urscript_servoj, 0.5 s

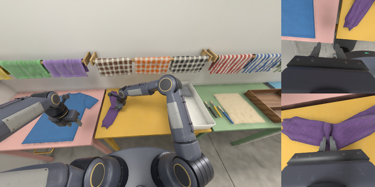R joints -18 68 23 78 -30 36 -37, 488 177 19, 3 43 -90, 100 -5 1, 10. L joints -1 -7 -21 121 -25 62 -8, 289 360 172, -1 0 -100, 0 -100 0, 48. Torso joints 480. Base. Head -3 49. Camera 50 -3 691, 66 -3 -75, -5 -100 0
servoj([-0.3070, 1.1837, 0.4094, 1.3552, -0.5303, 0.6313, -0.6407]) # right
rq_move(232) # right
servoj([-0.0228, -0.1209, -0.3654, 2.1036, -0.4348, 1.0735, -0.1461]) # left
rq_move(143) # left
set_torso([0.480])
set_base([0.000, 0.000, 0.0000])
set_head([-0.0519, 0.8494])

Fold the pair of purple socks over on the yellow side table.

servoj([-0.3130, 1.1786, 0.4070, 1.3519, -0.5268, 0.6514, -0.6365]) # right
rq_move(242) # right
servoj([-0.0230, -0.1212, -0.3650, 2.1029, -0.4347, 1.0747, -0.1460]) # left
set_base([0.000, 0.000, -0.0002])
set_head([-0.0545, 0.8494])
